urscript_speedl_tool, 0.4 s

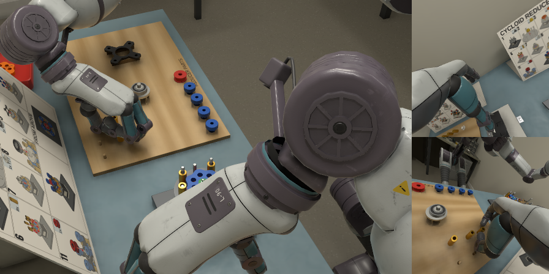R -155 720 700, 10 99 -4, 92 -10 -39, 8, tips 24 38 133, 27 79 136, 9 54 92. L -11 491 268, 0 100 0, 93 0 37, 119, tips 22 14 152, 30 -130 154, 6 -130 154. Camera 1538, 1 72 70, 100 -1 0

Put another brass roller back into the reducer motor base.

speedl(in_tool([0.000, 0.000, 0.000, 0.00, 0.00, 0.00]), a=5) # right
rq_move(254) # right
set_thumb([0.000, 0.012, -0.001]) # right
set_index([0.001, -0.019, 0.000]) # right
set_middle([0.000, 0.000, 0.000]) # right
speedl(in_tool([0.000, 0.000, 0.000, 0.00, 0.00, 0.00]), a=5) # left
rq_move(0) # left
set_thumb([0.000, 0.000, 0.000]) # left
set_index([0.000, 0.000, 0.000]) # left
set_middle([0.000, 0.000, 0.000]) # left
